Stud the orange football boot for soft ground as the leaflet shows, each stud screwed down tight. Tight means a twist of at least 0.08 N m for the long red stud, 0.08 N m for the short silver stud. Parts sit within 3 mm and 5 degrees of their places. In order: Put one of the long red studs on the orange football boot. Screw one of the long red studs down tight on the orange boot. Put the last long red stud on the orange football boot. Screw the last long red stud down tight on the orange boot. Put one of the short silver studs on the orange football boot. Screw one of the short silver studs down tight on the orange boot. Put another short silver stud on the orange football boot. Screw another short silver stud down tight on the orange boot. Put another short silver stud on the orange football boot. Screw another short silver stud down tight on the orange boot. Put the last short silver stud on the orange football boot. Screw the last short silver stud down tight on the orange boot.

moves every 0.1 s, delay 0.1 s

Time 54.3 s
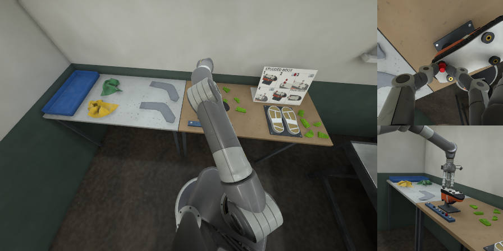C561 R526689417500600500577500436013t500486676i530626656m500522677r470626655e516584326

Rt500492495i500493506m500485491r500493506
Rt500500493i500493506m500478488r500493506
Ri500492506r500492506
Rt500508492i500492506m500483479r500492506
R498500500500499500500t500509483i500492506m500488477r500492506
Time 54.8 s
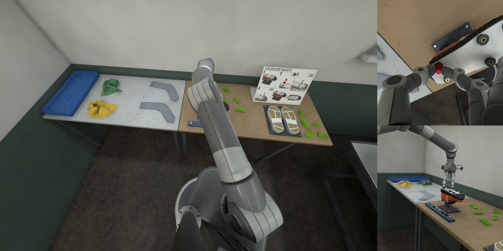C561 R527689417500600500576500435009t500479670i530615665m500512669r470616664e516584326

R497491500500489501500t500507482i500492505m500494483r500492505
R498480499500478501500t500501488i500492505m500503495r500492505
R504478493500466500500i500492505m500508503r500492505
R510482487500456500500i500494503r500492505
R513489482500453500500t500493507i500519486m500505505r500516489
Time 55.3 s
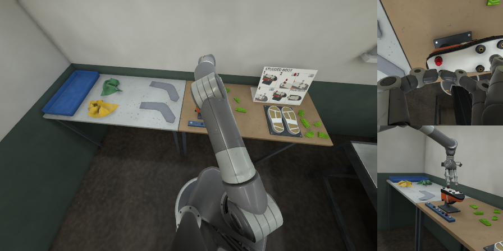C561 R529681414500600500598500481006t500483653i530603672m500512656r470604672e520574323

R515496478500452500500t500491505m500512504r500519486
R515500476499452500500t500492503i500516489r500519486e515476490
R516500477499452500500i500507494r500506494
R516500477499452500500r500505496
R516499477500452500500r500503497
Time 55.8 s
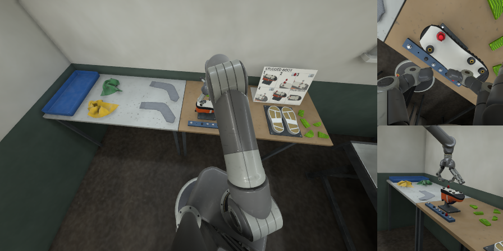C561 R537680402500600500573500568026t500474657i530623659m500524660r470622659e530560317

R516499476500452500500i500503497
R516500476499452499500
R516500477499452499500
R516500477499452500500
R516500477499452500500
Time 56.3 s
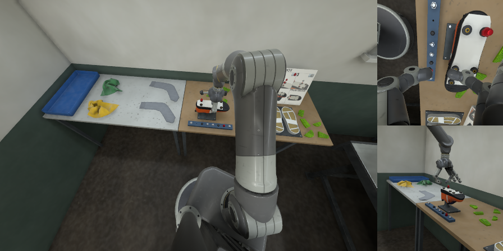C561 R546680389500600500487500599028t500473658i530622659m500524660r470625657e544549311

R516500477500452500500
R516502478499452500500
R517505479499452500500
R517510483499452500500
R517515486499453500500
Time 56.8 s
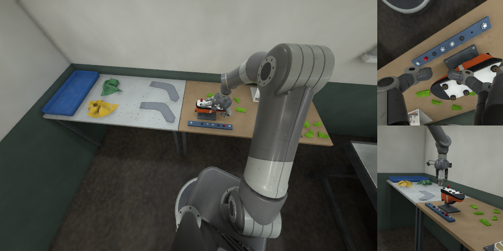C561 R555683377500600500412500548028t500473658i530622659m500524660r470625657e558544307

R515520491500452500500e521507505
R514523495500452500500
R514524497500452500500
R514525498500454500500
R517533499500467500500
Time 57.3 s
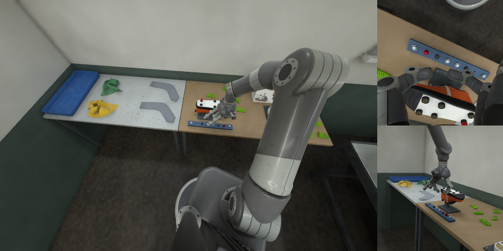C561 R563695374500600500409500458028t500473658i530622659m500524660r470625657e571551311

R521542499500481500500
R520547505500492500500
R518547511501498500500
R512537512
R507525510
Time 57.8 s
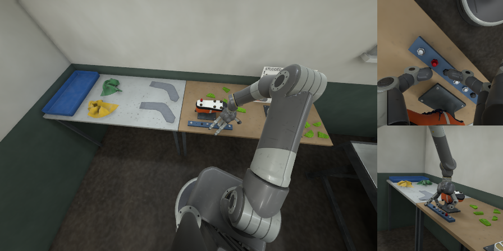C561 R573719378500600499419499442028t500473658i530622659m500524660r470625657e580569321

R503512506
R501504502
hold
hold
R499506500
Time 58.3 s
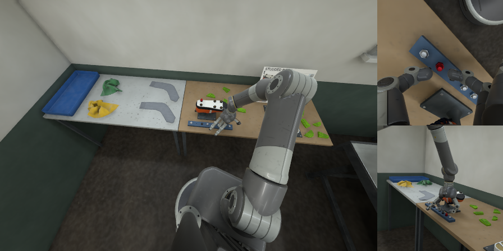C561 R574723379500600500418500442028t500473658i530622659m500524660r470625657e580572323

R499514499
R500515499
R500511500
R500508500
R500507499
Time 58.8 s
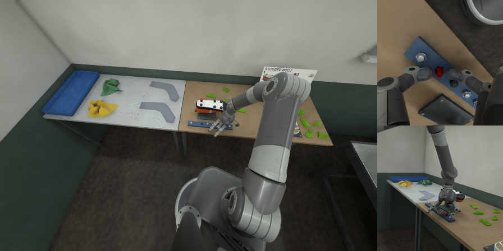C561 R574729379500600500418500442027t500474657i530622659m500524659r470625657e580577326

hold
hold
Rt500504501i500502498m500497501
Rm500496501
Rt500504501
Rt500503501i500503497m500496501
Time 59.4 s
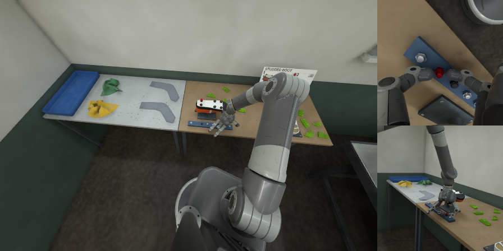C561 R574729380500600501418501442020t500477657i530621660m500521659r470625657e580577326

Rm500496501
Rt500502501
Rt500503501m500496501
Rt500499500m500500501
Rt500505497i500502498m500490495r500496503
R500502499t500512493i500498501m500480488r500493506
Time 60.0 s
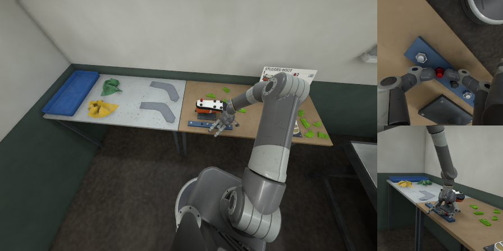C561 R574729380500600501418501442016t500478657i530621661m500517659r470625657e580577326

R500497499t500517491i500495504m500474484r500493506
R499487499t500516492i500493505m500476485r500492506
R497477497t500518491i500495504m500474484r500492506
R491468492i500497502m500473483r500492506
R483461489t500518490i500499500r500492505e487466484
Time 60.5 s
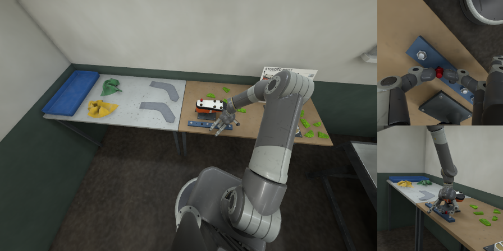C561 R573722378500600500418500442012t500480657i530609670m500515659r470613666e579569322

R475454493m500472482r500492505
R469450499i500501499m500472481r500492505
R467449504499499500500r500492505
R465451508499498500500r500492504
R462457516499497500500
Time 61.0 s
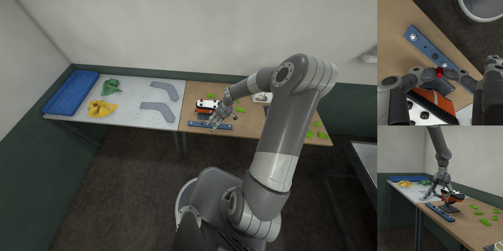C561 R557695377500600501419501442011t500481658i530603673m500515660r470602673e569551311

R460466525499496500500
R460482536499496500500r500497501
R461496544499496500500
R464503544500496500500
R468504538500497501500
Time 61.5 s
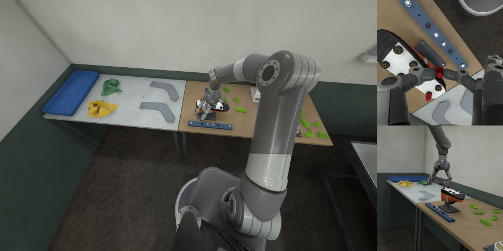C561 R536684394501600499423500436011t500481658i530603673m500515660r470595676e558559319

R477502528501497501500
R485501519501498500500
R493500510
R498501503
hold
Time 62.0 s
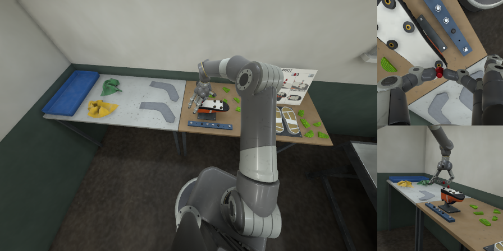C561 R526685406500600499426500433011t500481658i530603673m500515660r470595676e554567325

hold
R500499500501500500500
hold
R500503500
R501510500
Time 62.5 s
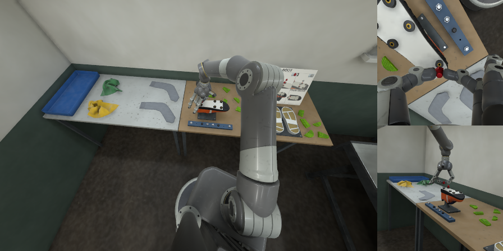C561 R526685406500600500426500433011t500481658i530603673m500515660r470595676e554567325

R501513500
R500511500
R499508500
R499506501
R499505502
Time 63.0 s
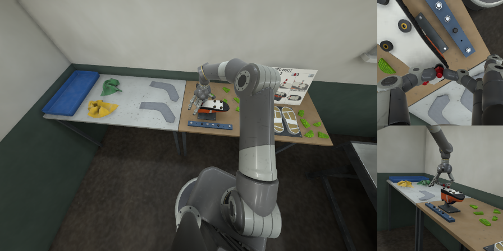C561 R526690406500600500426500433011t500481658i530603673m500515660r470595676e553570327

R499504502
R498503501
R499503501t500518490m500471481
hold
hold
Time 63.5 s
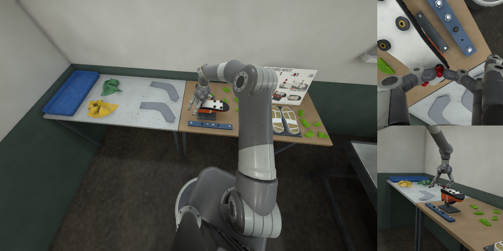C560 R525691407500600500426500433010t500482658i530603674m500515660r470595676e553571328

R499502501t500509495i500503498m500484491
R498501501t500500499i500501500m500499500
Rt500498500m500501500
R499500501t500497500m500503500
R499496501t500496500m500504500
R500491500500499500500t500491500i500506496m500509500r500508496
R500489499500496500500t500485501i500513491m500516500r500516491
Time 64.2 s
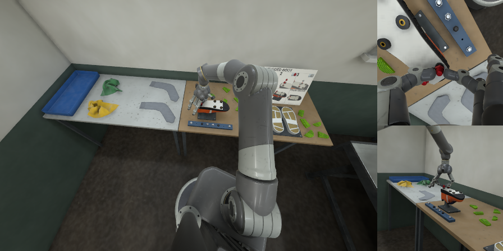C561 R525690407500600500426500433016t500478658i530603673m500518660r470595676e553570326

R501491499500493500500t500483506m500522511r500517491
R501495499499491500500t500482513i500512491m500520514r500516490
R501498499499491500500t500487512i500510492r500513490
R501500499500491500500i500508493r500511491
R501500500500491500500i500506495
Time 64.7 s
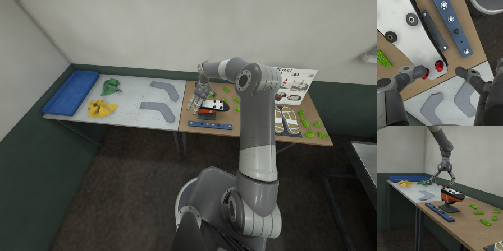C561 R525687407500600500437500423064t500456669i530620661m500543673r470618662e554569326

R500500500t500497502r500505496
R500500500500498500500t500500499
Rt500501499
Rt500501499
Rt500501504i500502498m500496502r500502498
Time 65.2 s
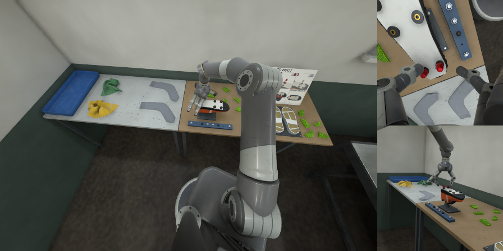C561 R526687407500600500442500418067t500454672i530625657m500544674r470625657e555569326

Rt500503504
Rt500505503
Rt500508502m500496502
Rt500509501m500495501
Rt500510501m500494501
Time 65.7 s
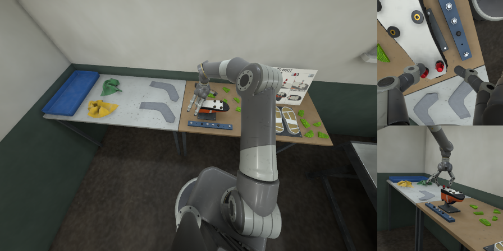C561 R526687407500600500442500418057t500459675i530627655m500539676r470626655e555569326

Rt500511500m500493500
Rt500511500m500493500
Rt500511499m500493499
Rt500511499m500493500
Rt500511498m500493499
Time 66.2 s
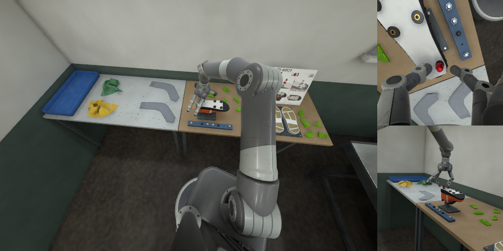C561 R526687407500600500442500418032t500474676i530627655m500529676r470626655e555569326

Rt500511498m500493499
Rt500511498m500493499
Rt500510498m500493499
Rt500510498m500494499
R499500498500504500500t500510498m500494499
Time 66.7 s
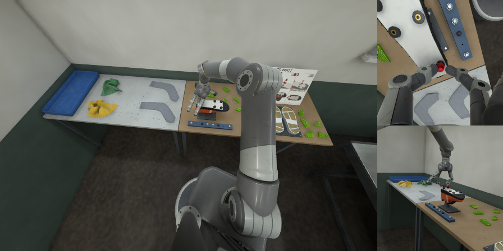C561 R526687407500600500442500418011t500485675i530627655m500519675r470626655e555569326

R498500498500522500500t500510498m500494499
R498501498500542500500t500510497m500494499
R498501498500551501500t500510497m500493498
R497501498500553501500
R497501498499554500500e481497498
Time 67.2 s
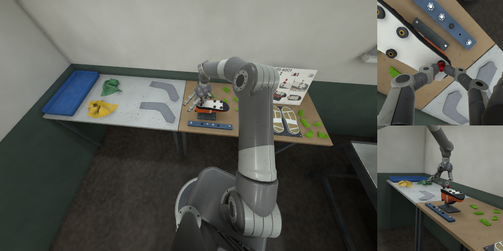C561 R526687407500600501405500469008t500486676i530627655m500518676r470626655e550567325

R497501499499554500500
R496501500500553500500
R497501500501553500500
R497501500501554501500
R497501501500554501500
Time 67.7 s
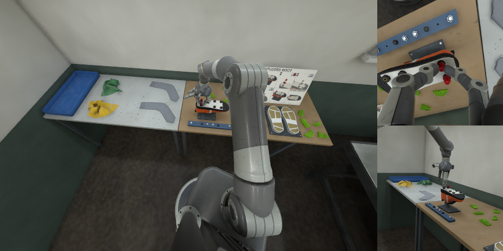C561 R526687407500600500425500566008t500486676i530627655m500517676r470626655e540566324

R497501502500553500500
R498502502500553500500
R498502502501554500500
R499501503501554500500
R500501503500553500500
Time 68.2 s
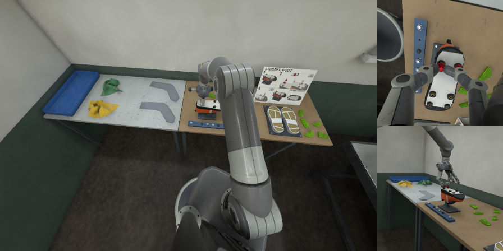C560 R526687407500600500519500598008t500486676i530627655m500517676r470626655e531567323

R500502502500553500500e480505497
R501502502501554500500
R501501502501554499500
R502501502500553499500
R502502501500554500500
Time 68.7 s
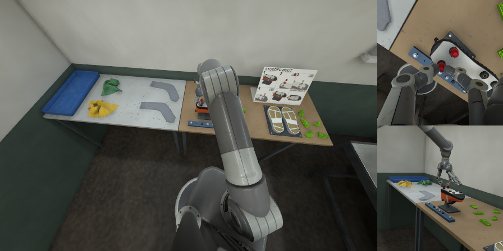C561 R525687407500600500594500534008t500487676i530627655m500518676r470626655e521569321

R503502501500554500500
R503502500500554499500
R503502499500554499500
R503502499500553499500
R503502498500554500500
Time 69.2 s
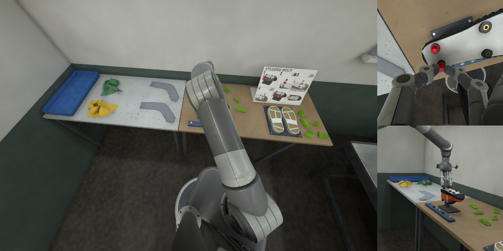C561 R525687407500600500577500436007t500487676i530627655m500518676r470626655e512574319

R502502497500552500500
R502502497499533499500
R502502497499512499500
R502502497
hold
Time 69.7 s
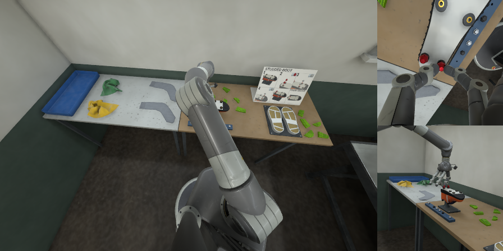C561 R525687407500600500526500404007t500486676i530627655m500517676r470626655e507577318

Rt500494500m500505500
Rt500495498m500504499
Rt500495498
Rt500495498m500505500
Rt500494498m500503500
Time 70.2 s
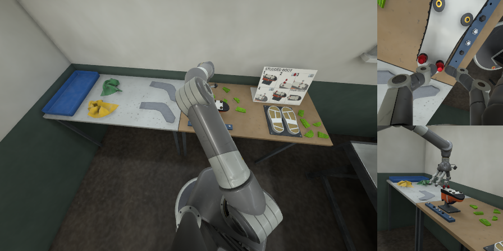C561 R526687407500600500527500404017t500481674i530627655m500521675r470626655e507577319

Rt500492500m500502501
Rt500494501m500500501
Rt500497502m500498501
Rt500500502m500498501
Rm500499501
Rm500500502
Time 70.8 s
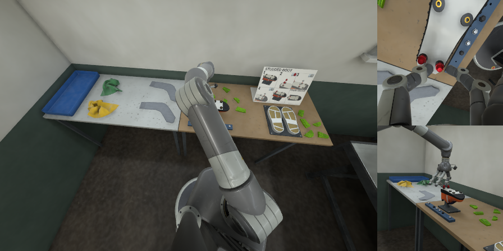C561 R526687407500600500527500404025t500474676i530627655m500522677r470626655e507577319

Rt500501500
hold
R500499500500497500500
R500498500500479500500
R501497500500458500500
R501497500500449501500
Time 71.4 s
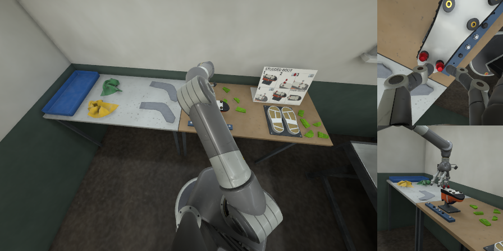C561 R526687407501600500557500418024t500475676i530627655m500522678r470626655e510575319

R500498500500447501500e515490502
R500499500500447500500
R500500500500447500500
R501499501500447500500
R501499500500447500500
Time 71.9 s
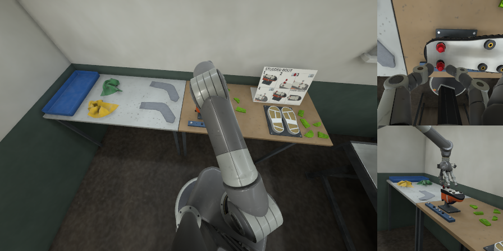C561 R526686407500600500600500507024t500475676i530627655m500522678r470626655e519570321

R500500500500447500500
R500500500500448500500
R500500500500448500500
R500500500500447500500
R500499500499447500500
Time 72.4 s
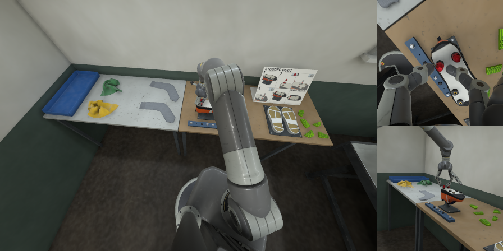C561 R526686407500600501544499590024t500475676i530627655m500522678r470626655e529566322

R500500500499447500500
R500500500500447501500
R500500499500448501500m500501500
R500500499500448500500
R500500500500447500500
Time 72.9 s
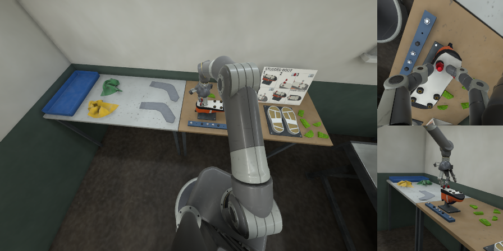C561 R525686407500600500446500584025t500475676i530627655m500523678r470626655e539566324

R500500500500447500500
R500500500500447500500
R500500499500447500500
R500500499500448500500
R500501499500448500500
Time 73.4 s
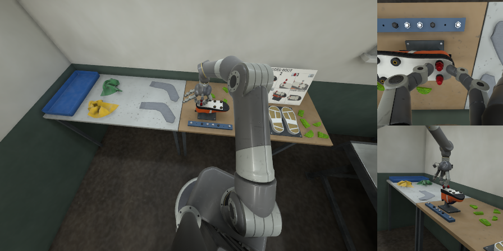C561 R525686407500600500400500496025t500475676i530627655m500523678r470626655e548567325

R501502500500447500500
R501502500500448500500e509504502
R500502500500451500500
R500501500500467500500
R500500500500488500500
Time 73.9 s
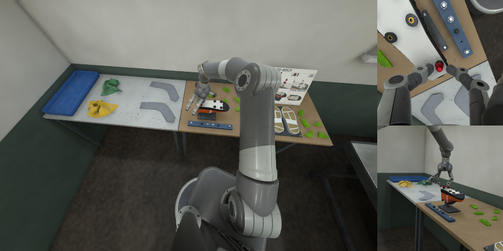C561 R526687407500600500441500419025t500475676i530627655m500523678r470626655e554569326

hold
hold
Rt500507500m500495500
Rt500512498m500491497
Rt500512497m500491497
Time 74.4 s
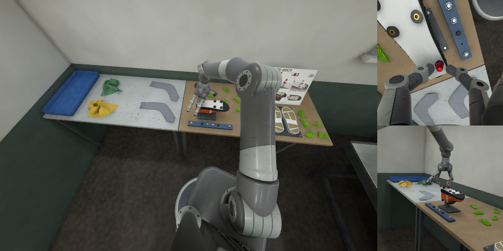C561 R525687407500600500442500419016t500479676i530627655m500519678r470626655e554569326

Rt500513497m500491497
Rt500513496m500491496
hold
Rm500491496
Rt500511496
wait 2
R499500498500522500500
R499501498500544500500
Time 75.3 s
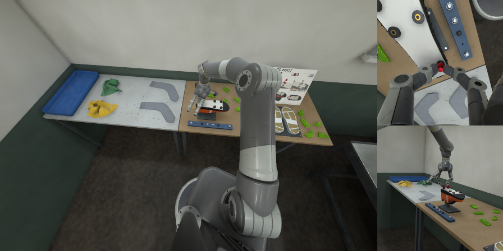C561 R526687407500600500438500421008t500485675i530627655m500516676r470626655e553568326

R499501498500551500500
R498500499500551500500
R498500499499553500500
R498501499500554501500
R498501500500554500500
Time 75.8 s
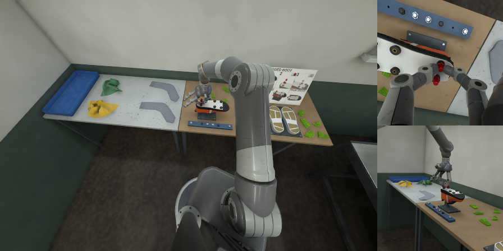C561 R526687407500600500400500509008t500485675i530627655m500516676r470626655e546567325

R498500500500554500500
R498501500500554500500
R498501501500554500500
R498500501500553500500
R499500501501554500500
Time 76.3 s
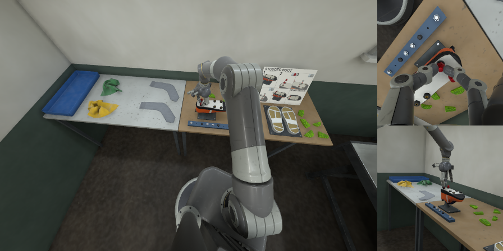C561 R526687407500600499457501590008t500485675i530627655m500516676r470626655e537567324

R499501501501554500500
R499501501501554500500
R500501502500554500500
R500500501500554500500
R500500501500554500500
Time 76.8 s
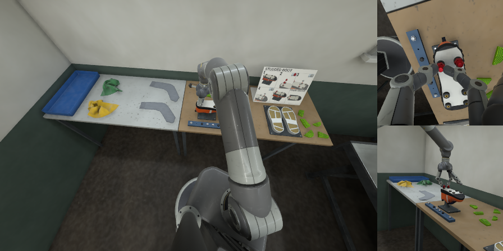C561 R526687407500600499557501582008t500485675i530627655m500516676r470626655e528567322

R501501501501554500500e479506497
R501501501501553499500
R501501500500553499500
R502501500500554500500
R502501500500554500500
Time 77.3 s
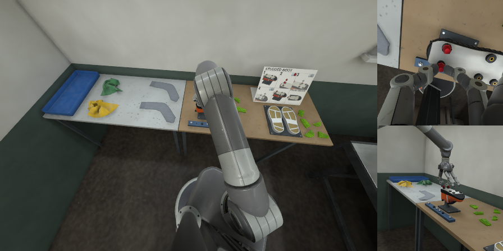C561 R526687407500600500600500493008t500485675i530627655m500517676r470626655e517571320

R502501499500553500500
R502501499500553500500
R501501498500554499500
R501501498499552499500
R501501498499535500500
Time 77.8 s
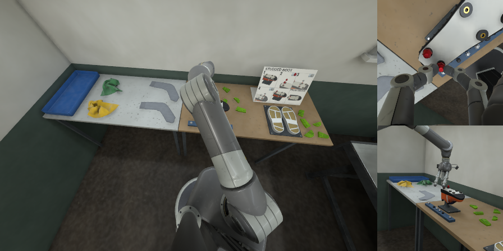C561 R525687407500600500544500410008t500485675i530627655m500516676r470626655e508577319

R501501498500513500500
R501501498500502500500
hold
Rt500498499m500505500
Rt500494499m500504499
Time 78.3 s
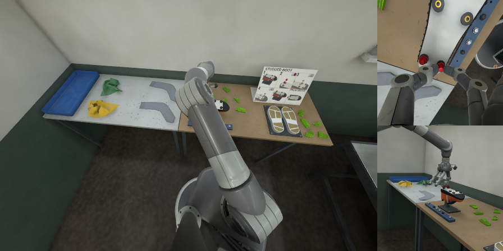C561 R526687407500600500524500403008t500485675i530627655m500516676r470626655e507577319

Rt500495498m500504499
Rt500494498m500505500
R500500499t500493499m500503501
Rt500495501
Rt500497502m500500501
